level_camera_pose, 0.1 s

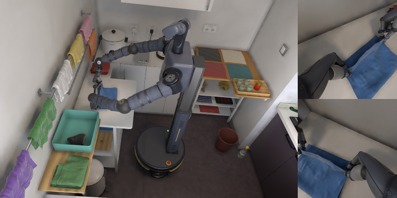R -293 1336 1363, 55 74 -39, -83 53 -17, 0, tips 11 41 125, 17 50 125, 6 45 63, -10 43 56, -22 42 51. L -265 1335 1155, 58 73 36, 82 -53 -22, 0, tips 15 -40 126, 18 -53 126, 6 -45 63, -10 -43 56, -22 -42 51. Base. Camera 1370, 7 73 68, 100 -9 0
R427834591555574461417553483000t500500500i500500500m500500500r500500500l500500500 L434834539558573536582447478000t500500500i500500500m500500500r500500500l500500500 B500500500

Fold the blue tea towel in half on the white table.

R425835591556574462417554483000t507523491i504478490l501500500 L432835539558573536581446478000t502482494i501516494l501501501
